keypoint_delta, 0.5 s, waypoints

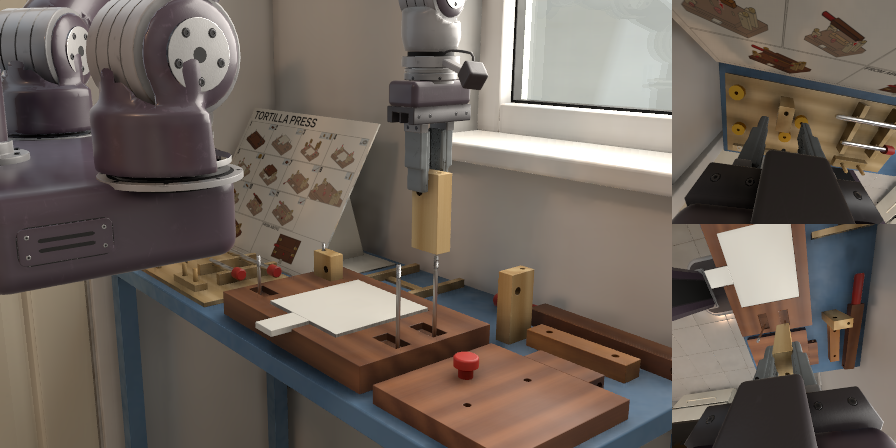R 113 172 927, 0 100 -1, 80 1 59, 24. L -268 319 1421, -1 100 0, 60 1 -80, 43. Base. Camera 409, 0 24 97, 100 1 0

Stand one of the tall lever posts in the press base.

R502511501516501515478501486 L500500500
